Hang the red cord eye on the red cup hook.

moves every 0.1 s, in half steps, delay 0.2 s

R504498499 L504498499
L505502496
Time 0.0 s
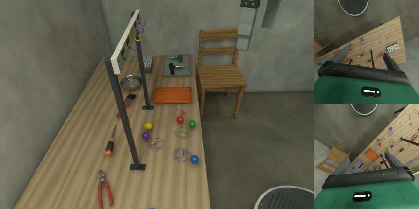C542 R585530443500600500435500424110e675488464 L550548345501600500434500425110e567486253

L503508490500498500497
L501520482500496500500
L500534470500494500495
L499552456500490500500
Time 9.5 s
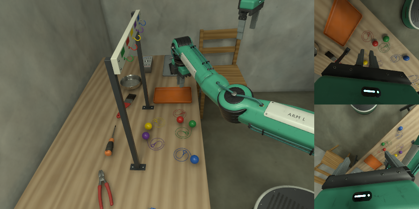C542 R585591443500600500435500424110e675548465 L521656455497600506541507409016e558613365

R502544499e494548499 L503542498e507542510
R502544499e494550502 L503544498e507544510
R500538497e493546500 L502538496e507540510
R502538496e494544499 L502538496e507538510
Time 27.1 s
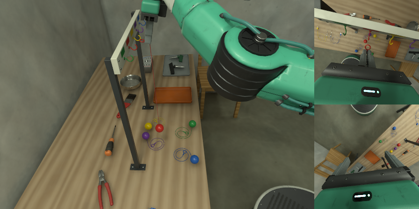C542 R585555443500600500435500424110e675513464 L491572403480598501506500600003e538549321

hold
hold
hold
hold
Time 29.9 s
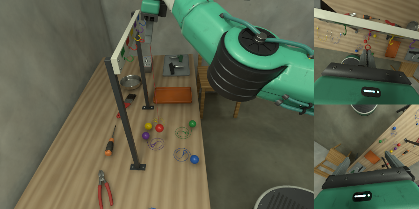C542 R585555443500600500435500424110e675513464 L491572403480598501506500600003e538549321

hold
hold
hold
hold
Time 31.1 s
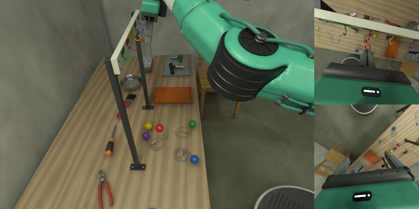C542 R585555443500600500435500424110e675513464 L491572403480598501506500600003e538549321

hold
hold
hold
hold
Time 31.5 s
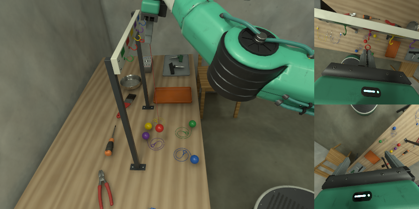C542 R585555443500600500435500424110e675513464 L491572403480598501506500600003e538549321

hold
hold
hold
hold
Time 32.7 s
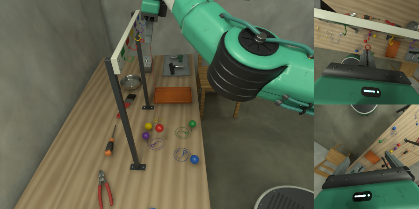C542 R585555443500600500435500424110e675513464 L491572403480598501506500600003e538549321

L494500499
L493500500
L490500500502502499500
L490498500500502497500
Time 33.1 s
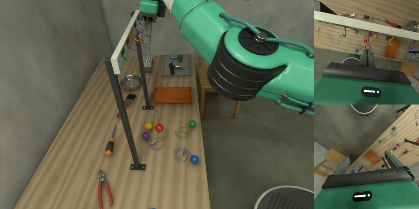C542 R585555443500600500435500424110e675513464 L490572403480598501507500600003e538549322

L492498499500502497500
L493500500
L493502500500502500500
L494506499
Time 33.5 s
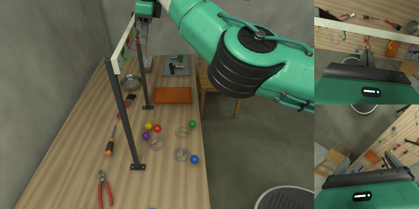C542 R585555443500600500435500424110e675513464 L487572403482598502508500600003e539549324

L499510498
L503514498500500503500
L506514498502500509500
L506514498502500516500
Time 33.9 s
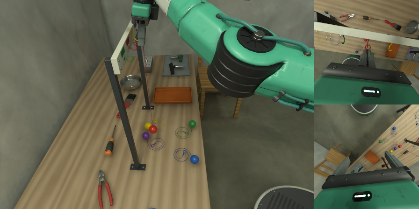C542 R585555443500600500435500424110e675513464 L486574403482598502509500600003e539549324

L504512499502500526500
L502512499502500533500
L501510502504500535500
L500508500505500536500e494504472
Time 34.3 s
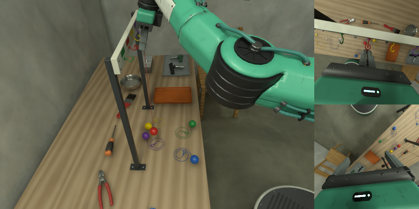C542 R585555443500600500435500424110e675513464 L486578403468595503509500600003e536553317

L498508501503500538500
L497506500503502538500
L497506500503502538500
L496504501504500539500
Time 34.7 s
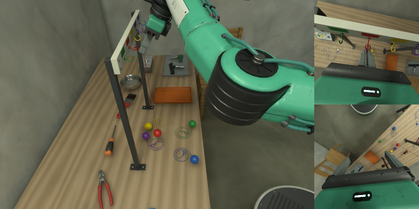C542 R585555443500600500435500424110e675513464 L485580403444582505508500600003e535554310

L496504501504500539500
L496504501503500538500
L496504501503500538500
L496502501503500538500
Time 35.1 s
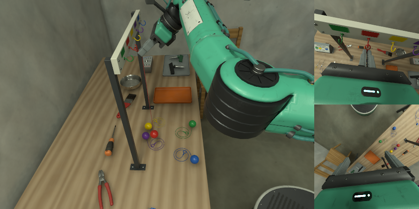C542 R585555443500600500435500424110e675513464 L484582403425566507509500600003e534555307

L497502500503500530500
L500500500501500522500
hold
hold
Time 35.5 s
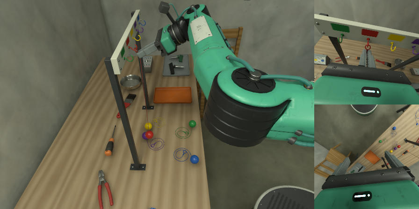C542 R585555443500600500435500424110e675513464 L482583403410543508509500600003e534558306

hold
hold
hold
hold
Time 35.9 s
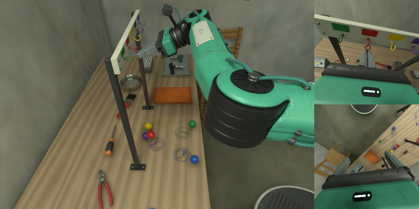C542 R585555443500600500435500424110e675513464 L482583403409541508509500600003e534558306

hold
hold
hold
hold
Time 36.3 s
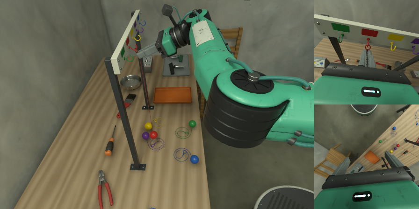C542 R585555443500600500435500424110e675513464 L482583403409541508509500600003e534558306

hold
hold
hold
hold
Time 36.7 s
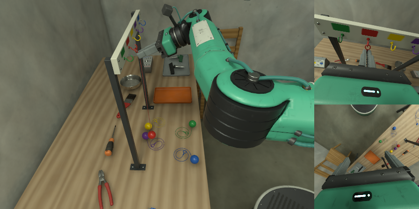C542 R585555443500600500435500424110e675513464 L482583403409541508509500600003e534558306

L503496498501500502519
hold
hold
L503498500
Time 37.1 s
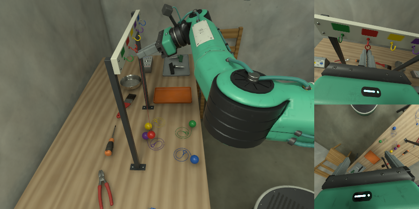C542 R585555443500600500435500424110e675513464 L482583403409541508509500600014e534558306

hold
L510496500499500498500
L519494498
L538490497499500496500
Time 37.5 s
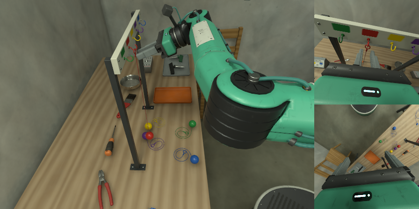C542 R585555443500600500435500424110e675513464 L482583403409540508509500600022e534558306

L556488495500500493500
L572484493500500490500e502484503
L585482494499500488500
L585482494499498488500
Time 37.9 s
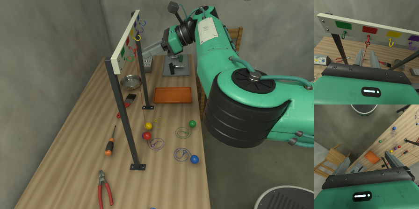C542 R585555443500600500435500424110e675513464 L490582402411544508509500600022e534556305

L575484494499498488500
L555488496498500491500
L536492498
L520496497500500497500
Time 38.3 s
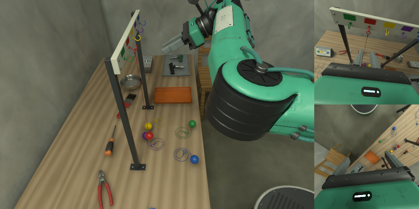C542 R585555443500600500435500424110e675513464 L505579401414550508509500600022e535554306

hold
hold
hold
hold
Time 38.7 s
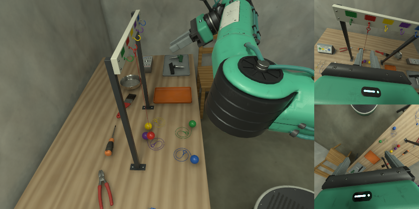C542 R585555443500600500435500424110e675513464 L510578401415553508509500600022e535553307

hold
hold
hold
hold
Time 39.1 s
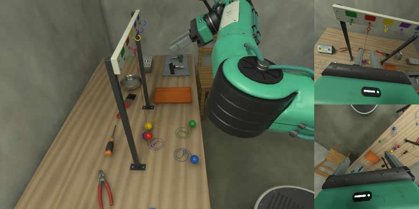C542 R585555443500600500435500424110e675513464 L510578401415553508509500600022e535553307

hold
hold
hold
hold
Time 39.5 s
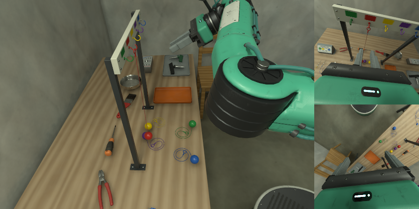C542 R585555443500600500435500424110e675513464 L510578401415553508509500600022e535553307

hold
hold
hold
hold
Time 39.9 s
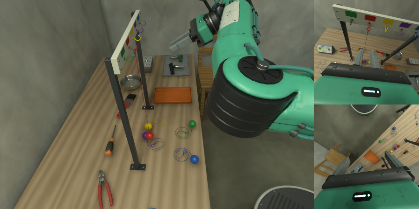C542 R585555443500600500435500424110e675513464 L510578401415553508509500600022e535553307

hold
hold
hold
hold
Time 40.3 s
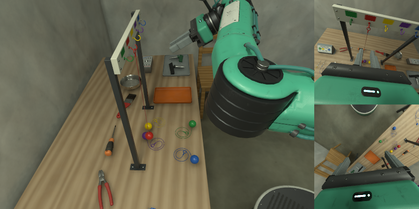C542 R585555443500600500435500424110e675513464 L510578401415553508509500600022e535553307

hold
hold
hold
hold
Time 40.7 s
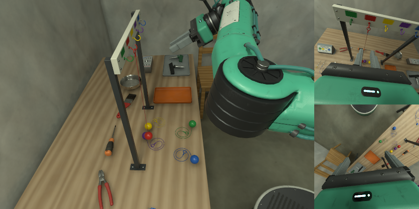C542 R585555443500600500435500424110e675513464 L510578401415553508509500600022e535553307

hold
hold
hold
hold
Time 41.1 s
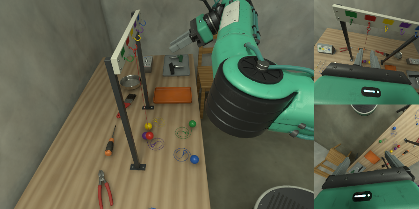C542 R585555443500600500435500424110e675513464 L510578401415553508509500600022e535553307

hold
hold
hold
hold
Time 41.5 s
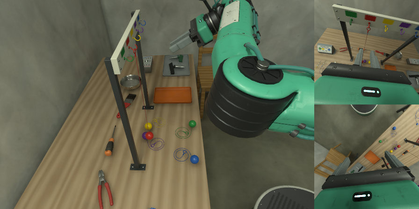C542 R585555443500600500435500424110e675513464 L510578401415553508509500600022e535553307

hold
hold
hold
hold
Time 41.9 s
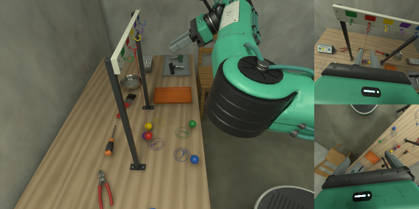C542 R585555443500600500435500424110e675513464 L510578401415553508509500600022e535553307

hold
hold
hold
hold
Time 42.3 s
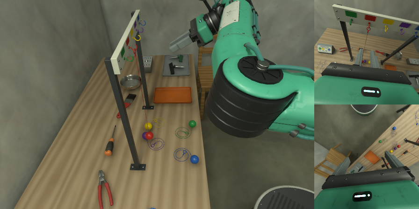C542 R585555443500600500435500424110e675513464 L510578401415553508509500600022e535553307

hold
hold
hold
hold
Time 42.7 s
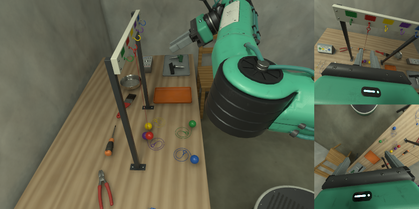C542 R585555443500600500435500424110e675513464 L510578401415553508509500600022e535553307

hold
hold
hold
hold
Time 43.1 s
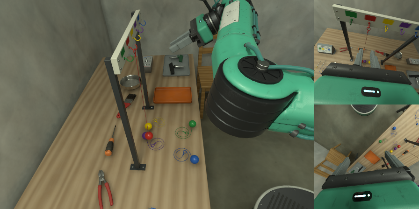C542 R585555443500600500435500424110e675513464 L510578401415553508509500600022e535553307

hold
hold
hold
hold
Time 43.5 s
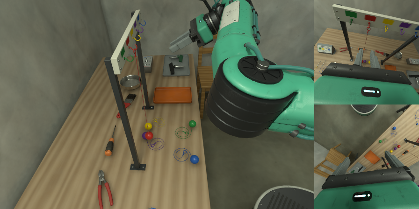C542 R585555443500600500435500424110e675513464 L510578401415553508509500600022e535553307

done
